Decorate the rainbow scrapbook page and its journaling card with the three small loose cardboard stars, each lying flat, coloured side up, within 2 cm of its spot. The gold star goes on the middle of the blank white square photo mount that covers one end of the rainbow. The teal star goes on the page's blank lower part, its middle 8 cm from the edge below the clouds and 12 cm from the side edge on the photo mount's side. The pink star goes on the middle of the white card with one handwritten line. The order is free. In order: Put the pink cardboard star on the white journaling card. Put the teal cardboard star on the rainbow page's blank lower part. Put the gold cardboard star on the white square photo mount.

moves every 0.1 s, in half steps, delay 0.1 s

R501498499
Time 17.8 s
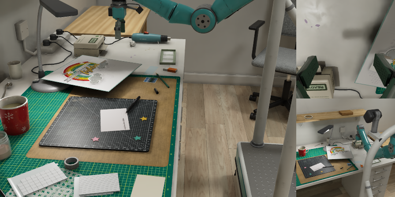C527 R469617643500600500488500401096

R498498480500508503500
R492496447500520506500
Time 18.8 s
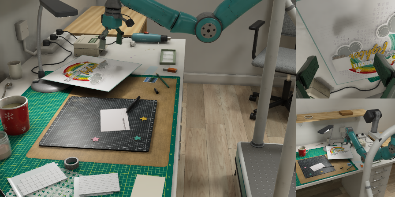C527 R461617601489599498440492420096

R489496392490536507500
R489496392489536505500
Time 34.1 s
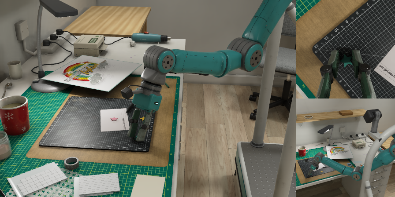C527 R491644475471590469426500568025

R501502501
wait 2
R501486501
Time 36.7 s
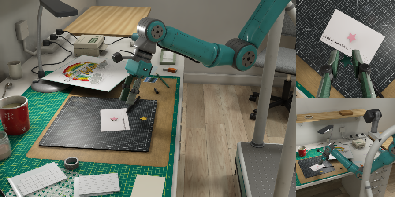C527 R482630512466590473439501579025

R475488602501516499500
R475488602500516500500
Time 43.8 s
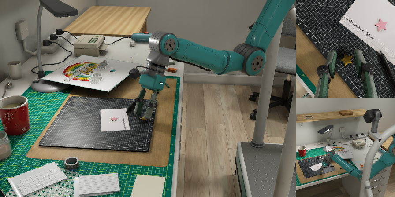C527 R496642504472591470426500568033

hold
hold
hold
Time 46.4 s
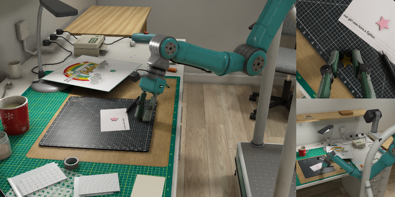C527 R496644504471591469426500568024

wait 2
R501488501
R501472501
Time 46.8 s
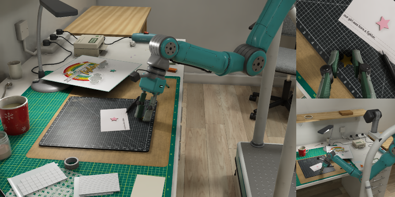C527 R496644504471591469426500568025

R500450500
R503444500
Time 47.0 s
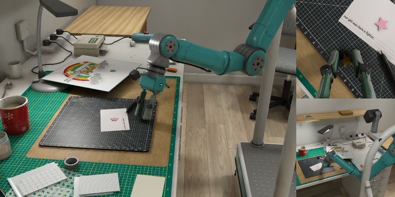C527 R496641505472591469426500568025

R503462500
R500484500
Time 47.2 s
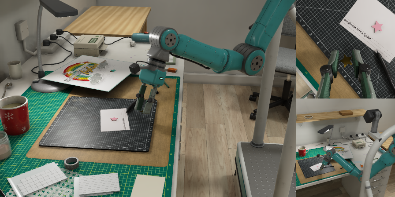C527 R496636504472591469426500568025

hold
hold
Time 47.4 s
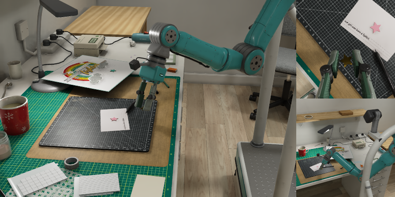C527 R496634504472591469426500568025

R489492529500506500500
R475488559500512500500
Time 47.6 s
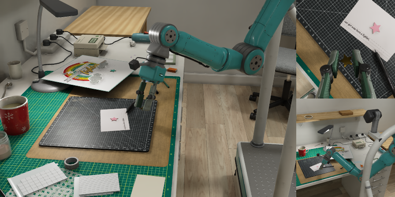C527 R495634504472591469426500568025

R463484581499514501500
R459482593500516500500
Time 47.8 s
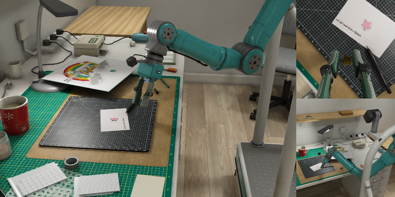C527 R493633511471591470429500571025

R456480599500518500500
R454480600501520501500
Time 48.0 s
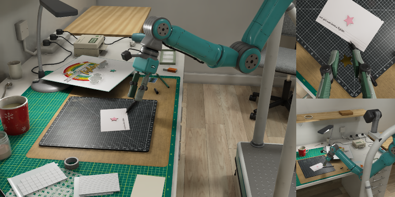C527 R488631520469591472434501575025

R454480600501520501500
R454482600501518501500
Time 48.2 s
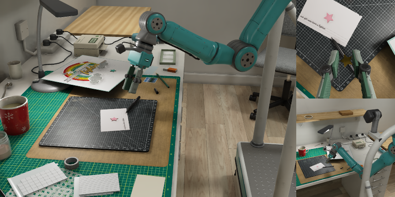C527 R483629531467591474439501579025

R454484600501518501500
R454486600500518500500
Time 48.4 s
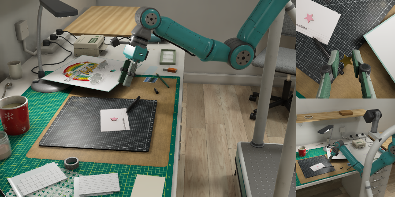C527 R478628542465591476445500583025

R454490600500518500500
R454494600501518501500
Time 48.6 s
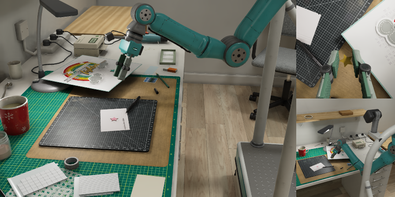C527 R473626553463591479451501587025

R454494600501518501500
R456494602501518501500
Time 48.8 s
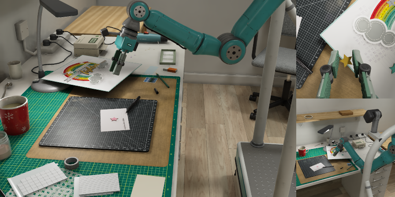C527 R467626564462591481457500590025

R456494602500518503500
R454496600500516503500
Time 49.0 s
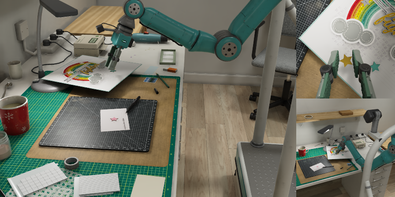C527 R462626575461590484463500593025

R454494598501516501500
R457494598500516500500
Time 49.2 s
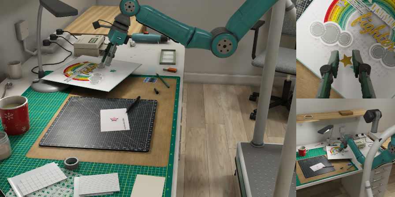C527 R457626587459590486468501595025

R459494591501514501500
R463494581501512501500
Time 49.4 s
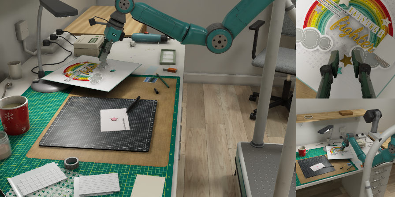C527 R452625597459590488474501597025

R468496571501510501500
R474500563501510501500
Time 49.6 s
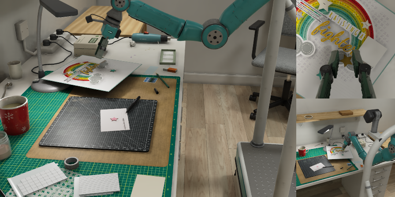C527 R448625606458590490478500598025

R480514546
R488528531500504500500
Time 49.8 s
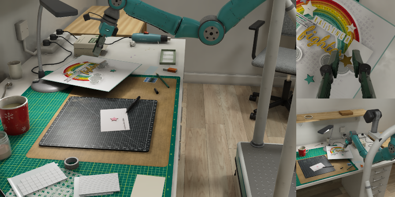C527 R444625613458590492482500598025

R494530514
R498526504
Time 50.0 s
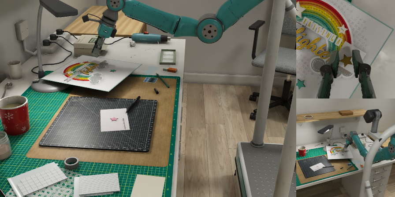C527 R443629617458590493483500599025

R503520500
R503510500501500501510
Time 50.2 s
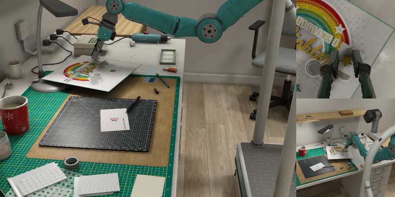C527 R442632618458590493484500599025

R503502500501500501508
hold
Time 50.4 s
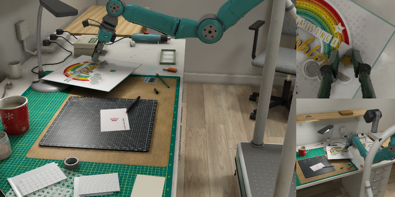C527 R442634618457590493484500599025

hold
hold
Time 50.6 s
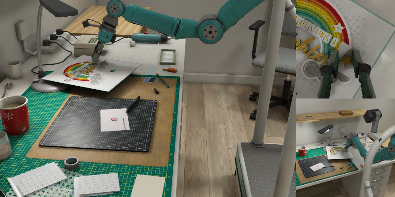C527 R442634618457590493484500599025

hold
hold
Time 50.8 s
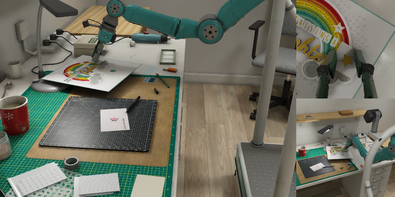C527 R442634618457590493484500599033

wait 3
R503496497
hold
R501498499
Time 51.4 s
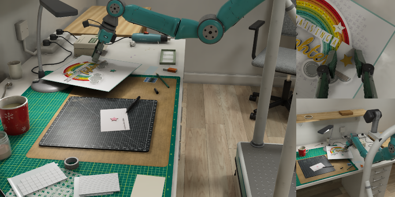C527 R443634617457590493484500599033

hold
hold
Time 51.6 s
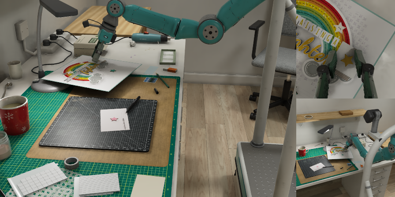C527 R443634617457590493484500599033

R503472500
R507446502500500500540
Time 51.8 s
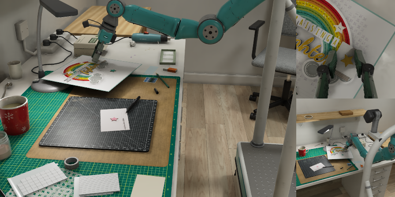C527 R443634617457590493484500599033

R517426503500500500540
R525420504499500499540
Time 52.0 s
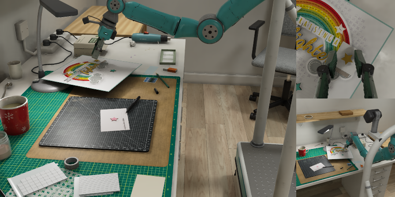C527 R443628617457590493484500599033

R527426505500500500540
R524442505500500500540
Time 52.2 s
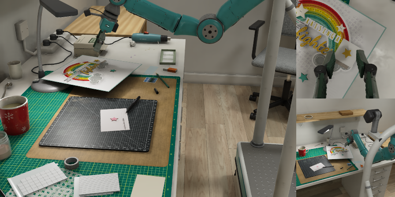C527 R446620618457590493484500599047

R516468502499500499531
hold
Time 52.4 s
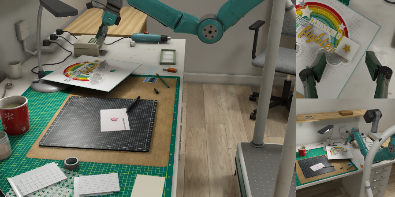C527 R448614618457590493484500599074

hold
hold
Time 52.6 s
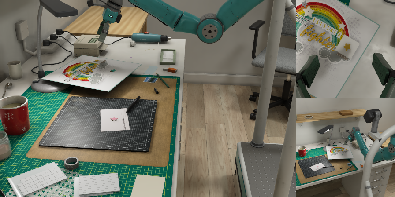C527 R449612618457590493484500599096

hold
hold
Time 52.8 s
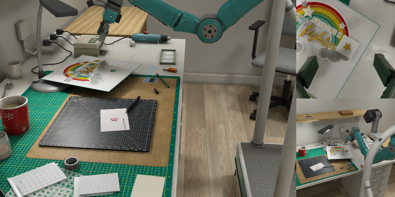C527 R449613618457590493484500599096

hold
hold
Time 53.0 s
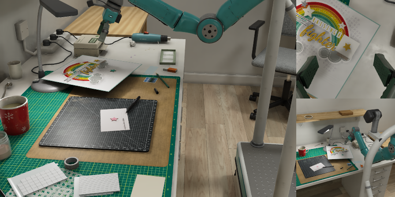C527 R449613618457590493484500599096

hold
hold
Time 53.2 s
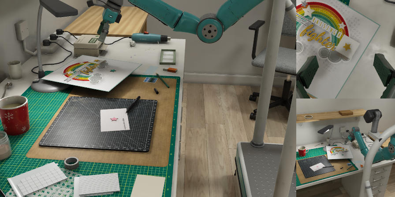C527 R449613618457590493484500599096

hold
hold
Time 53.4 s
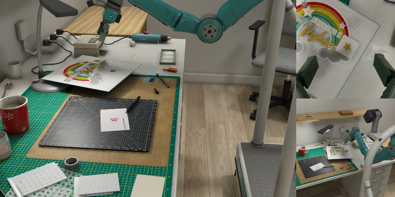C527 R449613618457590493484500599096

done
